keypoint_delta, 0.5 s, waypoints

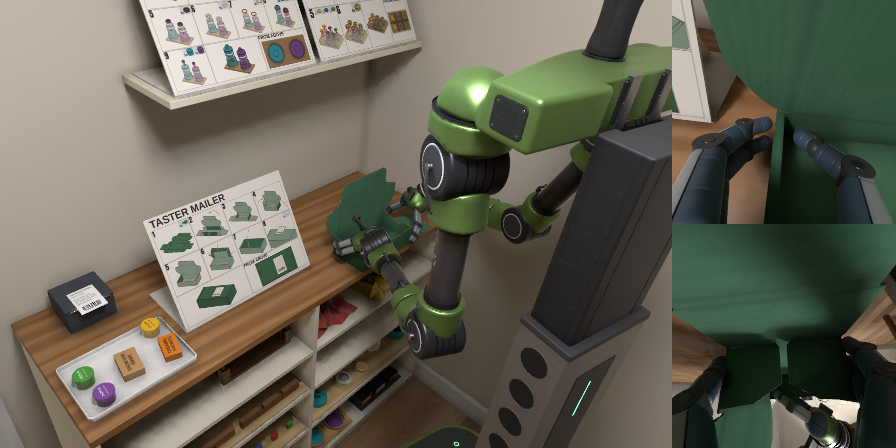R 260 961 1408, -49 72 -49, 71 0 -71, 122, tips 0 -70 146, 12 68 146, -12 70 147. L 82 932 1272, -57 59 57, 69 -3 72, 23, tips 0 19 144, 12 -21 146, -12 -21 146. Base. Camera 1845, 4 56 83, 100 -6 0

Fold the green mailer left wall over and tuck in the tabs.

R497500490511500489490500511t500525504i500472503m500487504 L504437503597555524474551396t500546501i500457501m500457501 B500500500
